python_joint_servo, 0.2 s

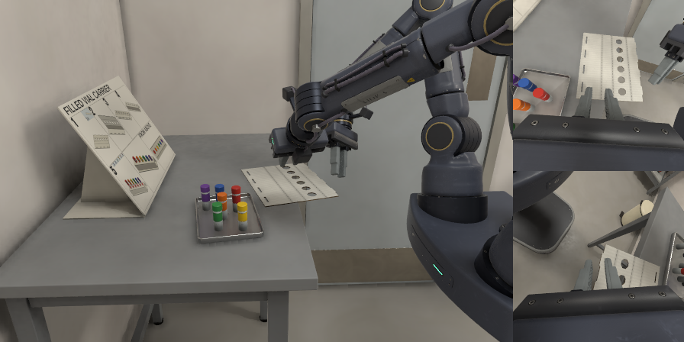R joints 52 8 28 124 18 51 11, 333 -227 44, 11 59 -80, 72 51 48, 20. L joints -33 35 -9 95 38 39 101, 477 -109 125, 13 -69 -71, -98 -22 4, 20. Torso joints 472. Base. Camera 562 744 448, -1 -93 -38, -100 2 -2
right.servo_j([0.915, 0.137, 0.495, 2.172, 0.317, 0.890, 0.193])
right.gripper.move(0.020)
left.servo_j([-0.573, 0.611, -0.151, 1.655, 0.669, 0.675, 1.756])
left.gripper.move(0.020)
torso.move(0.472)
base.move(0.000, 0.000, 0.000)

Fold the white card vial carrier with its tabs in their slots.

right.servo_j([0.998, 0.078, 0.466, 2.274, 0.505, 0.827, 0.057])
left.servo_j([-0.603, 0.704, -0.156, 1.630, 0.673, 0.575, 1.769])
